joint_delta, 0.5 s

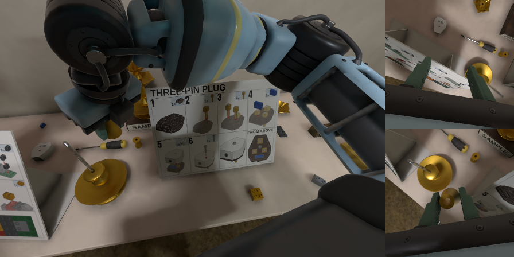R joints 132 13 -79 103 -95 85 53, 473 62 261, 32 27 -91, 63 -77 -1, 33. L joints 134 53 -71 86 -93 104 29, 583 360 331, 31 -2 -95, -7 -100 0, 64. Torso joints 363. Base. Head -20 46. Camera 205 -27 485, 65 -24 -72, -34 -94 0

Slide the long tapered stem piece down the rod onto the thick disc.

R491390509370507468357468 L500500500501500500501500 B500500500
